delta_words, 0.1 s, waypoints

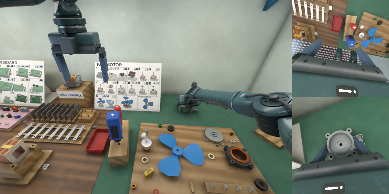R 248 455 621, 10 76 64, 99 -1 -15, 79. L -183 150 350, 0 100 0, 100 0 -5, 110. Base. Camera 496, 0 54 84, 100 0 0

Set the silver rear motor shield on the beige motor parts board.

R left 1 up 12 near 7 cw 1 close 8 L near 1 B499500500
